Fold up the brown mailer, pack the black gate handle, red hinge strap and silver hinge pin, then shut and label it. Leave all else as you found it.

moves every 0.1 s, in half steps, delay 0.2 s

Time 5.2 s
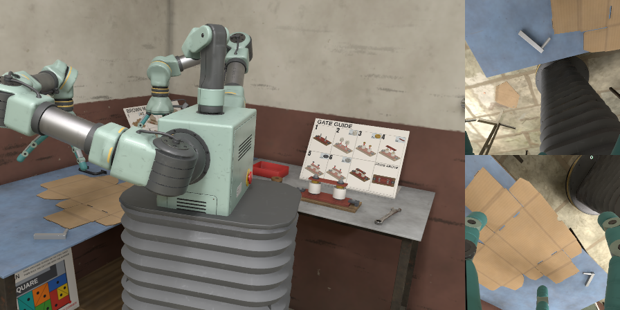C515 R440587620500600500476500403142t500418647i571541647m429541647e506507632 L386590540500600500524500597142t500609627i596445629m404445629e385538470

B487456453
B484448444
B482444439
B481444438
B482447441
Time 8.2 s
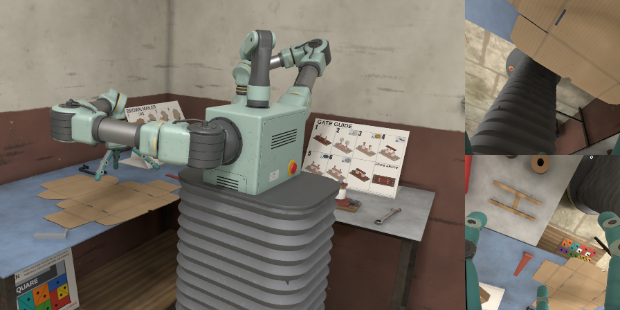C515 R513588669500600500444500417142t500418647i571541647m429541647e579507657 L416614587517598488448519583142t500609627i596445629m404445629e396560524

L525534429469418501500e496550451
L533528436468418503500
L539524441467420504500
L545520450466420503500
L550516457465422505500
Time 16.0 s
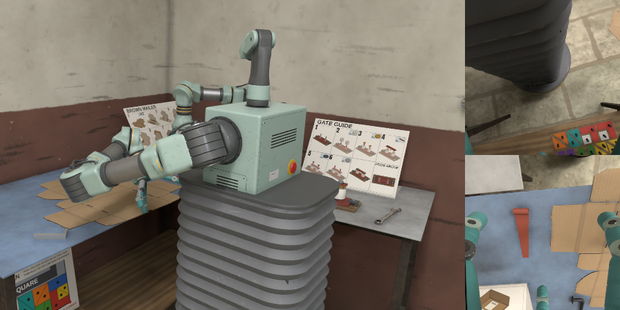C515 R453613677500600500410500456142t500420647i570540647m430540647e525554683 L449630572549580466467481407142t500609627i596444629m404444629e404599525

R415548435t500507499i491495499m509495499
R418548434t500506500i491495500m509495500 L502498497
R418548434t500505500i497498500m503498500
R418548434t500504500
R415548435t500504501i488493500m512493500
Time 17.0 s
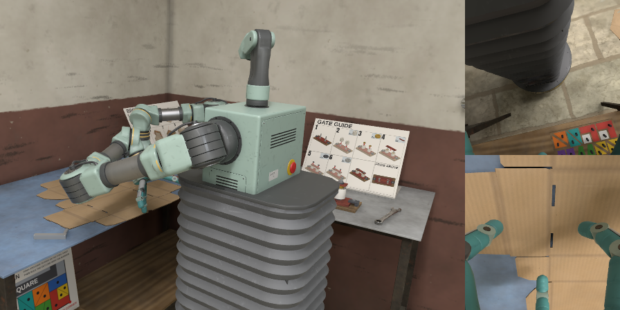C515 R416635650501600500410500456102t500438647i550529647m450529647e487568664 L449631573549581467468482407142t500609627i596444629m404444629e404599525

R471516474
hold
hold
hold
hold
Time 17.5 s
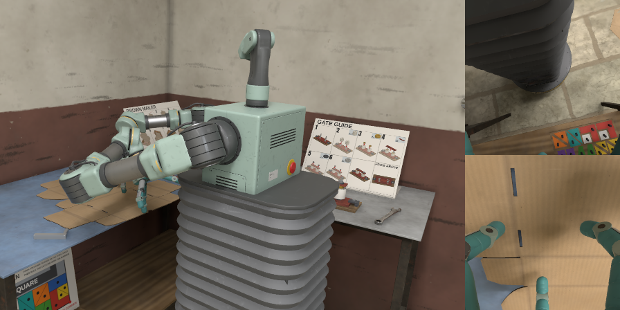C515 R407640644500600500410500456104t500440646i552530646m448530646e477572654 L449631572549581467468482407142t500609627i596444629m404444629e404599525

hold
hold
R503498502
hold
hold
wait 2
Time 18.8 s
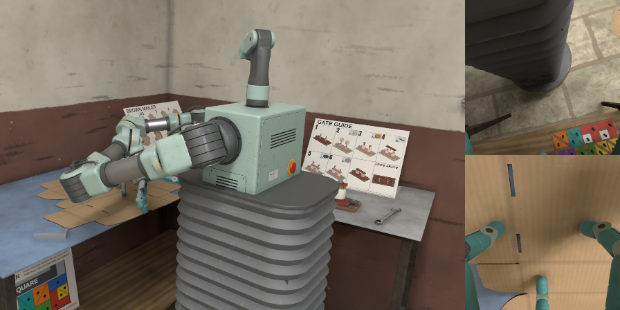C515 R407645644500600500410500456104t500440646i552530646m448530646e477576653 L449632573549581467467482407142t500609627i596444629m404444629e404599526

Rt500500501m500502501 L488508509
Ri499502502 L486506513504500505500
Ri498502502 L494520506513500521500
R505532499i498503502 L504534498525500537500
Rt500500501m500503502 L512544491534500552500m497499497
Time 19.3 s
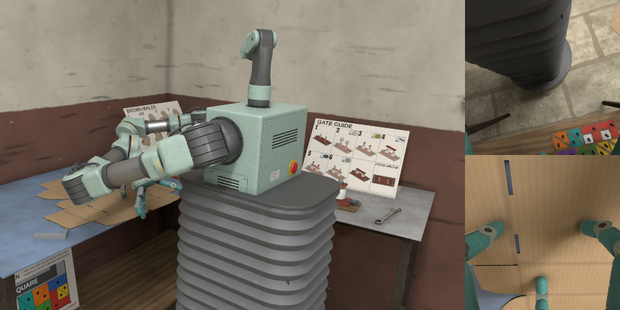C515 R407645644499600500410499456104t500440646i553529646m448529646e476576652 L448637574549581467467482407142t500609627i596444629m405445629e405601526

L513544489538500554500m496498495e507528472
Ri498504502 L510532494534500550500m494498494
L505518499526498538500m493497493
Rm500504501 L497502505515498525500m493497493
L492488509505496515500m492496492
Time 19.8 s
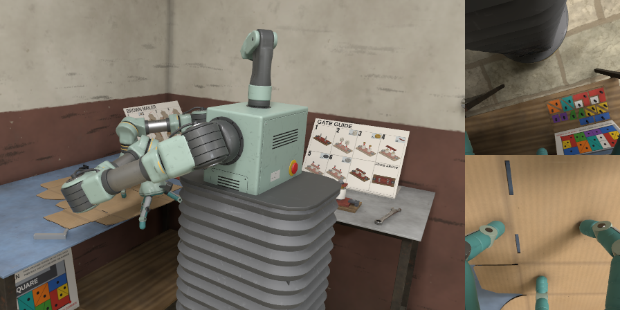C515 R407645644499600500410499456104t500440647i553529646m448529647e476576652 L449646573519597486471492405142t500609627i596445629m409447632e406605521

Ri498505501 L482464515499496506500m491496491
R505534499502500497500 L474440522497498501500
Ri498504501m500505500 L459424532494498494500m489495489
L447422539490500490500m488493487e477420528
L438428547484500484500m486492486e479416532
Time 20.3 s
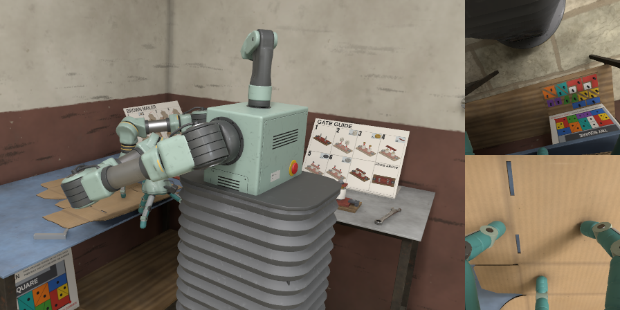C515 R407645644499600500410499456104t500441647i552530647m447529647e476576652 L447642574509599491473493404142t500609627i596445629m410448633e404601524

Rt500498500 L431436550478500478500m487492486
Rm501505500 L428448553474498473500
L426458556473498471500
Rt500498500i499502501 L427474555473500471500m492495489
Rt500497500m502505500 L431488550474500473500m492495489
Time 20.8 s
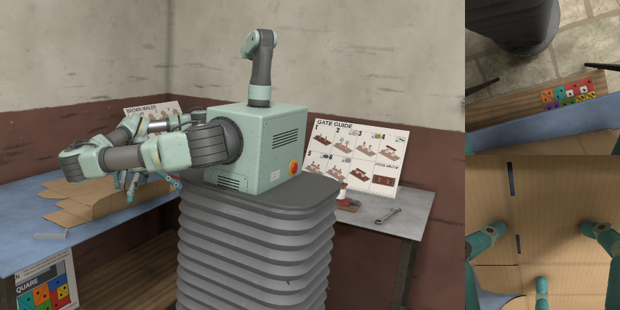C515 R407645644499600499410499456104t500441647i552531647m447529647e476576652 L436628582521595478472484405142t500609627i596445629m402444627e401585531

L443504543478498478500
L457518535484496484500m494496490
Rt500497500 L473530523m494497490
Ri499501500 L481542512m493497488
Rt500496500 L487540506m492496486
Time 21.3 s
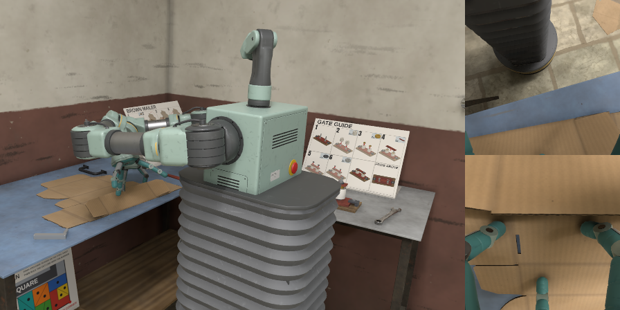C515 R407645644499600499410499456104t500441647i552531647m447531646e476576652 L423625592539584462469473409142t500609627i596445629m404444628e404574544

Lm489494482
Ri500499501m503501500 L491534499m486491478
Rt500495501i501498502m503501501 L493528496m485491477
Rm504500501 L500514493488500489500m486491477
Ri501498502 L508500486488500489500m486491477
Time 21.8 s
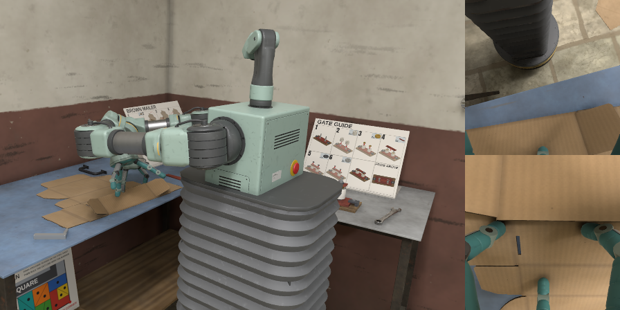C515 R407645644499600500410499456105t500441646i551532646m447532646e475577651 L422627594536587466471475408142t500609627i596445629m409448634e404575545

Rt500496500i502498502m504500501 L526498476495502497500m486491478
R505534499501500498500m504500501 L543504462505504507500m487493480
L559518453518504520500m490495482
Ri501500501 L567530449528502528500m493496486
Rt500499500i501501501 L565542452533500531500m496497489
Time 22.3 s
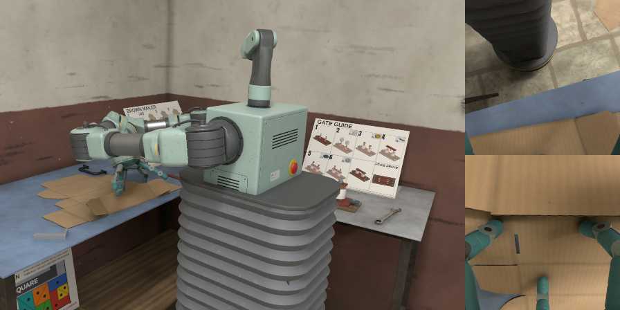C515 R406645644499600499410499457105t500438647i552529647m448530646e476576651 L425627590535587465470475408142t500609627i596445629m401442625e403576541

R510530499t500499500 L557550457533500531500m497498491e502576441
R510510499t500501500 L550552466527500525500m497499492
R510488499i501501501m502500501 L541540468521500519500m497499492
R507464500i501501501 L527486462m502502499
R505446499t500501500i501500500 L510428450m506504507
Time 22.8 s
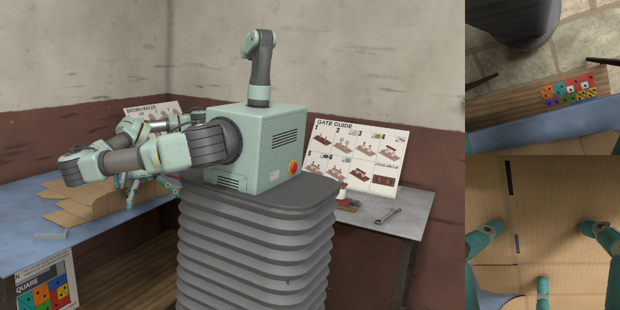C515 R406645644499600499410499457105t500438647i552530647m448531647e476576652 L437636581513598486473490404142t500609627i596445629m396439618e401591527

R505448496m500499500 L484388440m507504509
Rt500501500i499500499m498499499 L460384433500500500500m505503505
R504490498t500501500 L437406424m502501502
L426430420
L444460437m499499498
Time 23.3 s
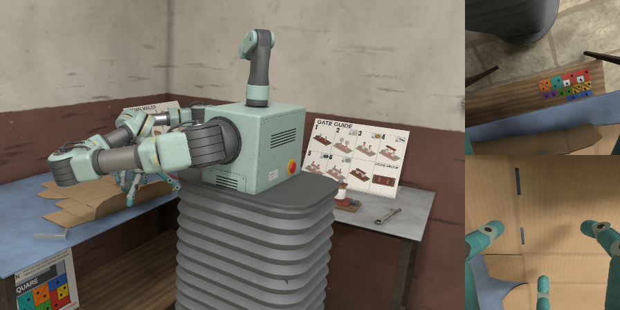C515 R407638644500600500410500456104t500439647i552530647m450530647e477571654 L437624571508599492473494404142t500609627i596445629m404445629e398585519

L472480465
hold
Lm497498496
hold
hold
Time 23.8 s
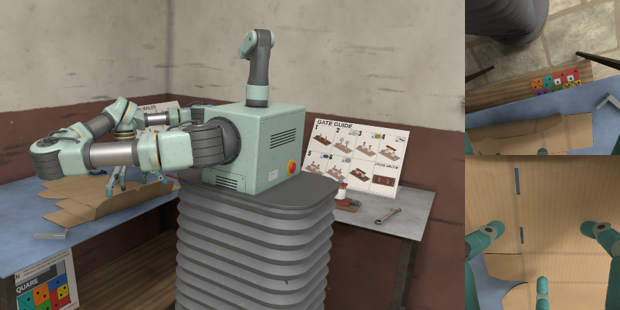C515 R407638644501600500410501456104t500440647i552530647m448530646e477571653 L427615560509599492473494404142t500609627i596445629m408447633e395576504

hold
hold
L503498502
hold
hold
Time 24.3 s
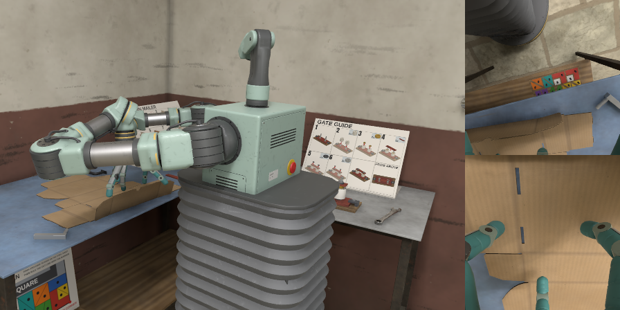C515 R407638644501600500410501456104t500440647i552530647m448530646e477571653 L427615560509599491473494404142t500609627i596445629m408447633e395576504

hold
hold
B503500499
B511501499
B523503498
B534504497
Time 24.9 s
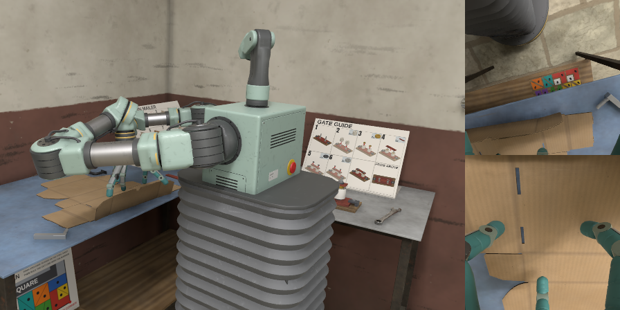C515 R407638644500600500410500456104t500440647i552530647m448530646e476571654 L427615561509599491473494404142t500609627i596445629m408447633e395576505

B541505496
B545506496
B544506496
B538505497
B528503498
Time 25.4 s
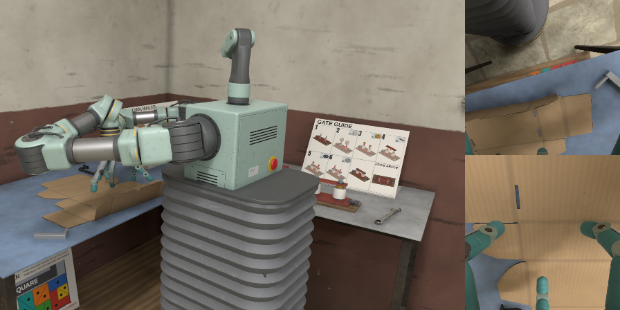C515 R392639654501600500410501457104t500440647i552530647m448530646e462571661 L411616570509599491472494404142t500609627i596445629m408447633e379576514

B517502499
hold
hold
hold
hold
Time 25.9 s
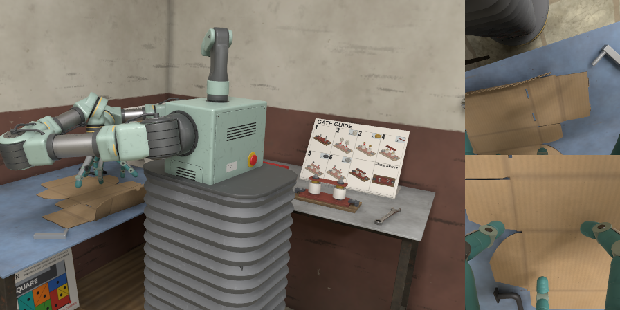C515 R382638660501600500409501458104t500440647i552530647m448530646e452571669 L400615576509599491472494404142t500609627i596445629m408447633e367576520

R499502502
hold
hold
hold
hold
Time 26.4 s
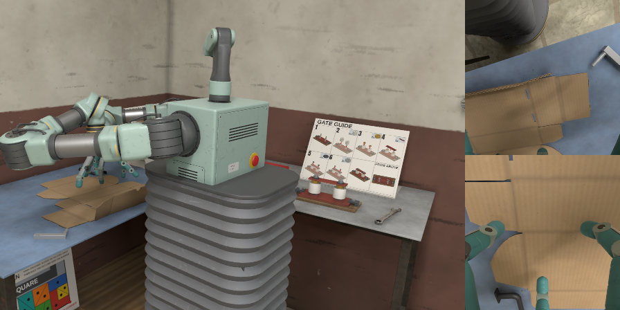C515 R382638660501600500409501458104t500440647i552530647m448530646e452571668 L400615576509599491472494404142t500609627i596445629m408447633e368576520

R513498461500474500500t500493500i507503500m493504500 L459516515484514495500
R522502427500448500500t500487500i511506500m489507500 L415534531468526491500
R526504399500430500500m490506500 L381546546458536485500
R528504400499428502500 L378546552458536485500
R526502407499434502500 L385542551462534485500
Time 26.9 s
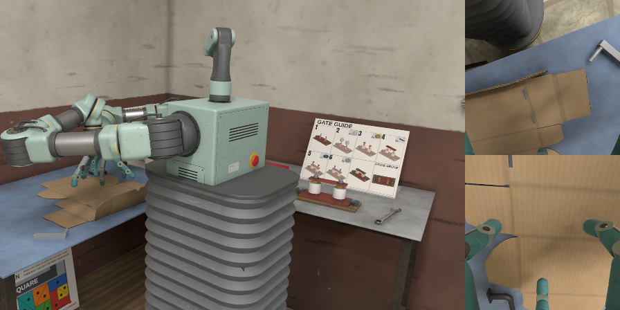C515 R384638655501600500415501447117t500433647i558533647m442533647e452571668 L395618578510598483465487407142t500609627i596445629m408447633e367573523

R526502416498440499500 L398536549467530485500
R523500421498444499500 L407532545470526485500
R523502416498442499500 L416528541473524487500
R524502410500438500500 L425524538477520489500
R525502413500440500500 L448516530483514493500
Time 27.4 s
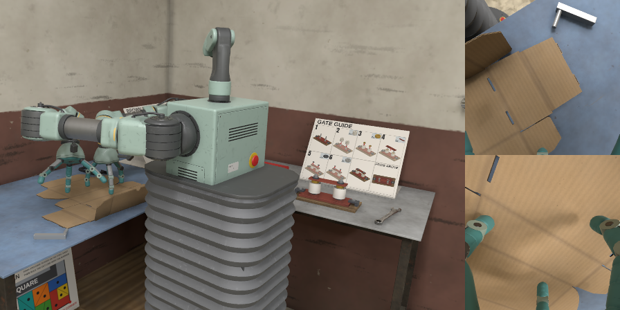C515 R388639635500600500450500414130t500427647i563536647m437537647e451570667 L371627588515587453442469425142t500609627i596445629m408447633e371563546

R522500422500448500500 L472506516
R517500447500464500500 L493500505498504499500
R508498470500480500500
hold
hold
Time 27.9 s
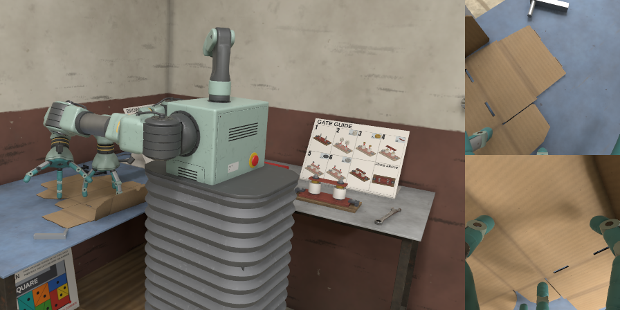C515 R393640618500600500488500401130t500427647i563536647m437537647e447569662 L360630593516580442433465434142t500609627i596445629m408447633e379564565

hold
hold
hold
hold
L506496494
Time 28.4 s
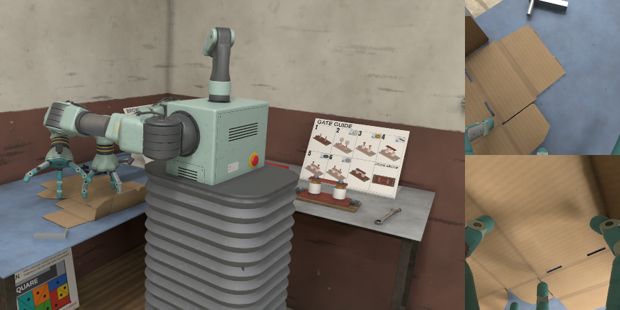C515 R393640617500600500491500400130t500427647i563536647m437537647e447569661 L360630593515580442433465435142t500609627i596445629m408447633e379564565

hold
hold
hold
R503518499 L503498499
R502536501 L502500501
R502552501 L502516501
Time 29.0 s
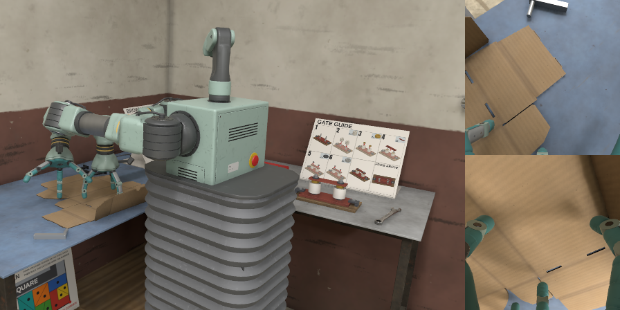C515 R393640617500600500491500400130t500427647i563536647m437537647e447569661 L360630593515580442433465434142t500609627i596445629m408447633e379563564

R502550501 L503530502
R503534499499500502500 L502528504499502502500
L500516507
Rt500501500 L496510511502502501500m495497494
Ri499501501 L496514514504500500500m494496492
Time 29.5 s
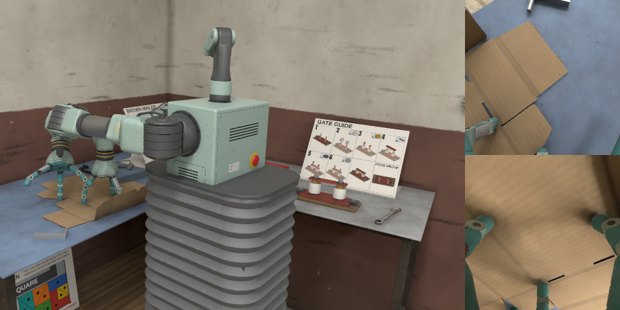C515 R392645617500600500491500400131t500426646i564536646m437537646e447573660 L360633593515580442433465434142t500609627i596445629m408447633e380566566

Rt500502501 L500526504517500503500m492495489
R504530500 L502538492531500506500m491495487
Rt500503502i498502502m500500501 L505548480543500509500m491494486
Rt500503501 L505562480555502513500m489493482
L506566482563500516500m485491478e462584342
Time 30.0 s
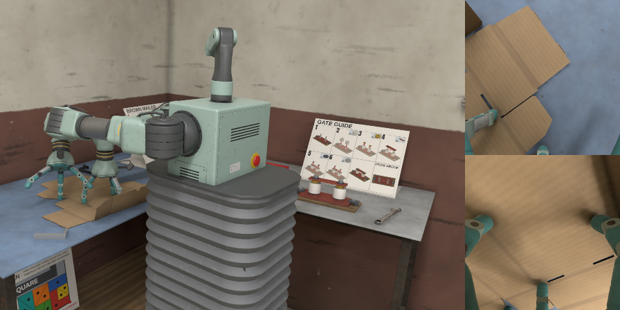C515 R392645617500600500491499400131t500426646i564536646m437536646e446574660 L360636595512587451434470431142t500609627i596445629m410449635e377568561

L503556490558500515500m485490477
Rt500504501 L500538500545500510500m486490477
L496514514525500505500m488491479
Rm501501500 L495498525511502502500m488492480
Rt500505501i498503500 L489500531504512500500m488492480
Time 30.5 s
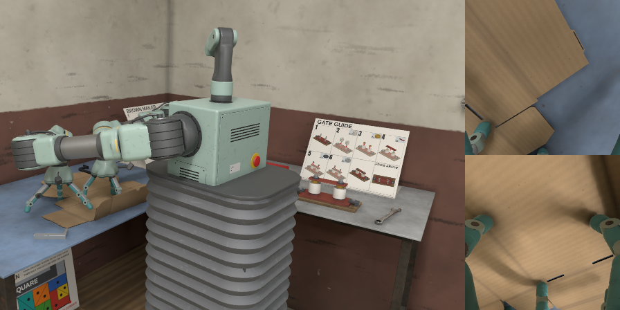C515 R392645617500600499491499400131t500425646i563535647m436536647e447574661 L360647592501600492436494423142t500609627i596445629m407447632e369582528

Ri499503500m502502500 L485510533502522501500m488492480
Rt500506502m503503501 L484512535502530501500m489492480
Rt500507502i501502501m504504501 L486508536502534501500m489492481
L487494534500536500500m490493482
Rt500508502m505503501 L486478529500540500500m491493482
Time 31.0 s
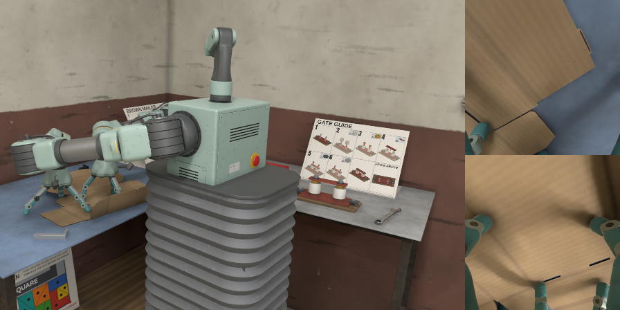C515 R392645618500600499490499401132t500425646i561537646m434535646e447574661 L358650596500600497429498429142t500609627i596445629m404445630e370583529

Rt500509502i503502500 L479456520500548504500m491492482
Rm506502501 L471434511502556508500m492492483
Ri503501500 L466420506503566515500m492492483
Rt500509502i504501500m506501502 L464418502501572522500m492493483
L472420505499576522500m492493483
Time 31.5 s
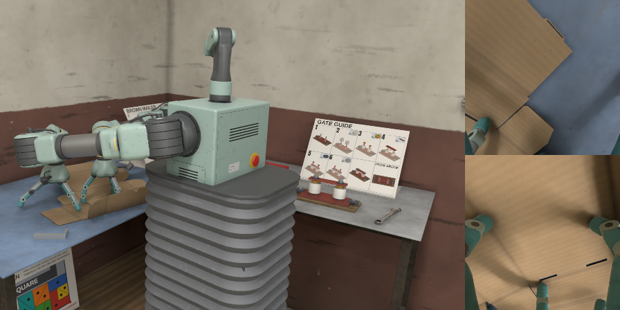C515 R392645618501600499489499401131t500426646i561537647m435538646e446573660 L353646600498600497412497453142t500609627i596444628m403444628e369578533

Rt500508502m507500502 L481422505496574523500m492493483
Ri505501500 L495428504493568517500m492493483
L507436500490560510500m492493483
L518452497488548497500m492493483
Ri506501499m508499502 L517474498486538488500m493492483
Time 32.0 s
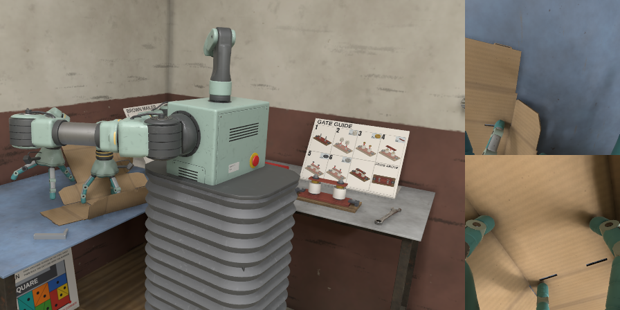C515 R392645618501600499488500401130t500427647i561537647m435538646e446573660 L346631599482598498402482501142t500609627i596444628m403445628e368565531

L495508513493524475500m492492483
Rt500507502 L467540529498512471500m492492483
Rm509499502 L450566543502504476500m492492483
R506526497i507502499m509498502 L449578544m494494485
R508500498 L457582538m495495487
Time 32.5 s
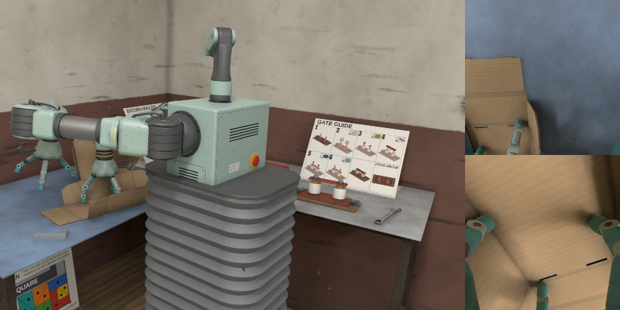C515 R392645618501600499488500401130t500427647i562536647m435538646e446573660 L345628600489599495404491525142t500609627i596444628m403444628e368562535

R508478498i507502498 L469578526m497498490
R506472497t500506501 L483554513m498499491
Rt500501500i498499501m503497501 L495526504m498500492
Rt500495499i495499501m495500499 Lm500502499
R505494499t500494498m494501498 Lm505505506
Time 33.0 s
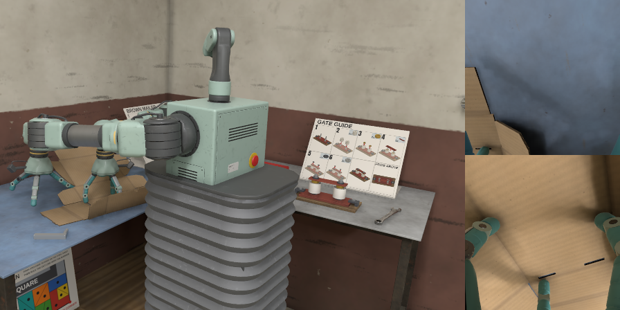C515 R392643618500600500490500400126t500433648i568538646m443536648e447572661 L336645607496600495403497525142t500609627i596444628m398439620e372573548

Ri497499500 Lm506505507
Rm497501499 Lm504503504
Rt500499500
R502498501 L502496501
R502498501 L502496501
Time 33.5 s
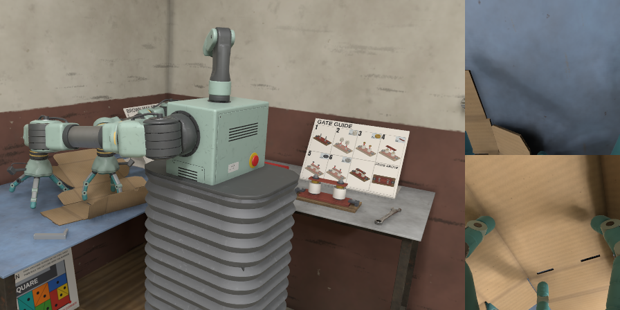C515 R393642617500600500491500400129t500428646i563537647m438536647e447571661 L336646607495600496403496526142t500609627i596444628m406445631e372573548

hold
hold
R509498505500502500500t500501500i499499500m501499500
R536494530500506500500t500510500i492495500m508495500
R569488561500514500500t500512500i489494500m510494500
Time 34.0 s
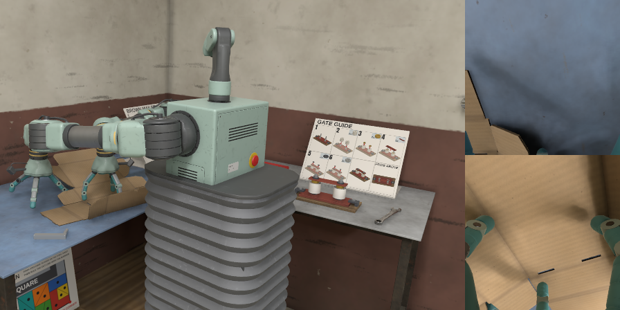C515 R392642618500600500491500400130t500427647i563536646m437537647e447571661 L335645607495600496403496526142t500609627i596444628m408446633e372573549

R592484585500520500500t500510500i495498500m509495500
R603484594500524500500t500505501i490494501m510494501
R604488592500532500500t500495500i498498500m502499500
R604494592501540498500t500498500
R603498590499550497500t500501499
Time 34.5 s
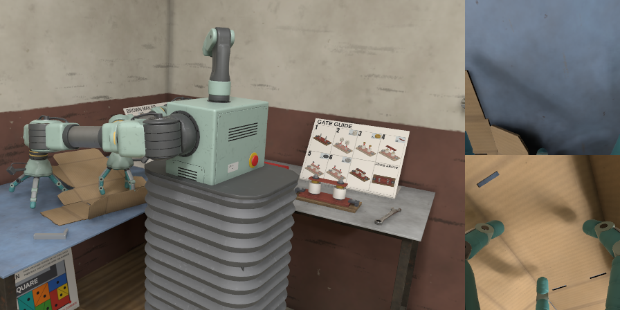C515 R405640630499600500481500402105t500439647i553531647m448530647e459570675 L336645608495600496403496526142t500609627i596444628m408446633e372573549

R605502591499556497500t500511500i487493500m513493500
R605504591500558500500t500502500i500501500m499500500
R603506590500554500500 L502498504500502500500
R596506586501540498500t500497500 L501500531500514500500
R590506580501526498500 L499502562500526500500
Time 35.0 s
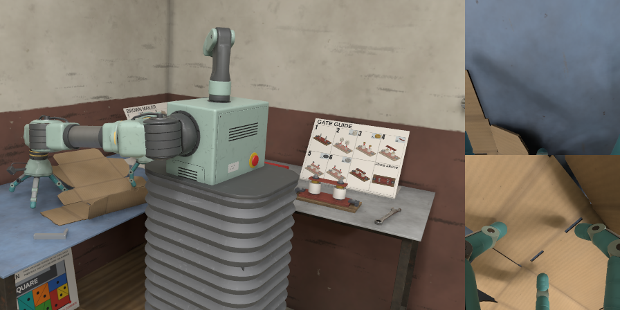C515 R427640650500600500448499415092t500443647i546526647m455526647e484571691 L336645608495600496403496526142t500609627i596444628m408446633e372573549

R569512561501514498500i501500500m499501500 L500502564499528502500
R542524536 L501500542499518502500m495497494
R516536512 L507482511499508502500m494497493
R503542499 L513454489500504500500m496498495
R499534495 L520434477502504501500m497499496
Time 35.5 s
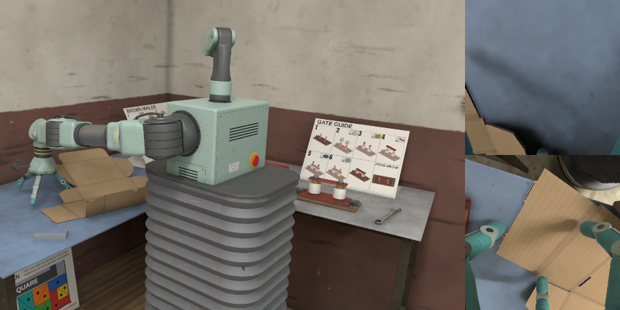C515 R444643665500600500432500427104t500440647i552530647m448530647e506573697 L335646617495600495408497539142t500609627i596444628m408446633e379575563

R502534497 L529430470m497498495
R504532498i498503502 L536440470500502500500m496497494
Ri499504502m500503501 L541450466497500501500m496496492
Ri498504502 L545456462494500503500m496495491
Ri498505502 L552458458490502510500m496494489
